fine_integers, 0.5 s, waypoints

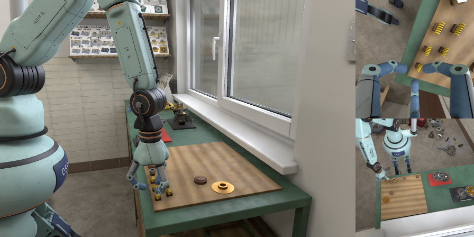R 332 -178 45, 0 0 -100, 99 -16 0, 35, tips 0 -26 133, 22 13 133, -22 13 133. Base. Camera 257 -753 403, 25 93 -26, 97 -26 -2
33247,-17824,4536,-23885,-20407,-6,3526,0,-2567,13284,2245,1320,13266,-2180,1258,13273,0,0,0

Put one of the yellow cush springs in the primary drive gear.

33348,-17759,1885,-23876,-20428,-6,3577,0,-2559,13244,2259,1309,13303,-2233,1285,13314,-2,19,0
